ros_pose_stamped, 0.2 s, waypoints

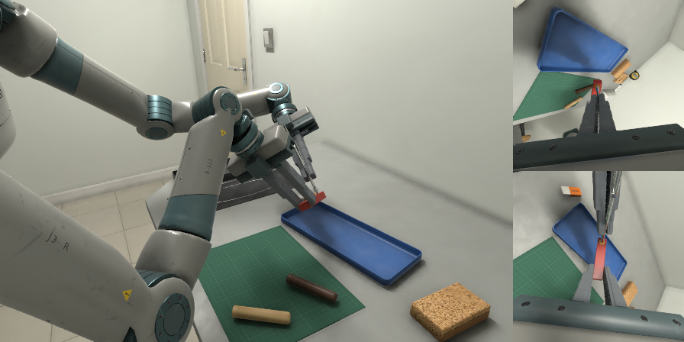R 601 32 129, 61 -11 -79, 62 -55 55, 21. L 650 108 146, -9 -86 -51, 80 -37 47, 4. Camera 320 -512 476, 29 86 -41, 94 -34 -6
right_pose: {position: {x: 0.6006, y: 0.0323, z: 0.1290}, orientation: {x: 0.842, y: 0.429, z: 0.261, w: 0.196}}
right_gripper: {position: 0.0208}
left_pose: {position: {x: 0.6501, y: 0.1080, z: 0.1464}, orientation: {x: 0.786, y: 0.371, z: -0.258, w: 0.423}}
left_gripper: {position: 0.0043}

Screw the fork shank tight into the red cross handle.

right_pose: {position: {x: 0.5997, y: 0.0326, z: 0.1297}, orientation: {x: 0.841, y: 0.432, z: 0.260, w: 0.194}}
right_gripper: {position: 0.0000}
left_pose: {position: {x: 0.6513, y: 0.1062, z: 0.1504}, orientation: {x: 0.914, y: 0.101, z: -0.185, w: 0.347}}
left_gripper: {position: 0.0000}
